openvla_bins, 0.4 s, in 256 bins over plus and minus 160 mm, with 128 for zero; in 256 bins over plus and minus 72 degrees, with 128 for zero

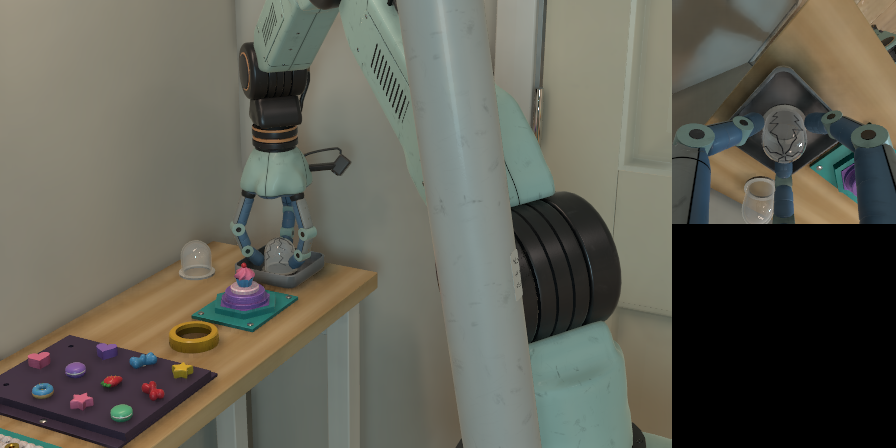R -77 38 1513, 2 94 34, -25 34 -91, 43, tips 0 -30 146, 26 15 146, -25 14 146. Base. Camera 581, -1 -94 -34

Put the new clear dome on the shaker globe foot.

127 118 124 128 124 127 93 128 124 128 130 129 128 124 131 128 128 128 128
